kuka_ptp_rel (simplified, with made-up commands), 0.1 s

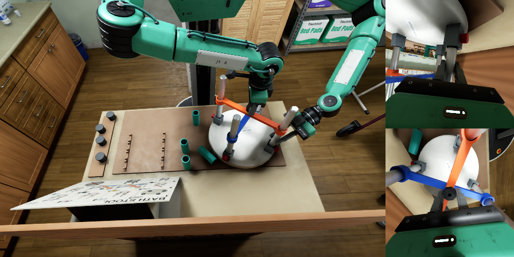R joints 88 2 -106 90 89 -74 10, 500 113 224, -2 1 -100, -98 20 2, 32. L joints 52 56 -85 91 142 -29 -91, 585 205 129, 26 -83 -50, 95 30 0, 23. Torso joints 774. Base. Camera 916 -107 766, -54 0 -84, 8 100 -5

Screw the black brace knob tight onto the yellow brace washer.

R: PTP_REL {A1 -0.04, A2 0.01, A3 0.04, A4 0.07, A5 -0.18, A6 -0.01, A7 3.16}
R: GRIP(30.0)
L: GRIP(20.3)
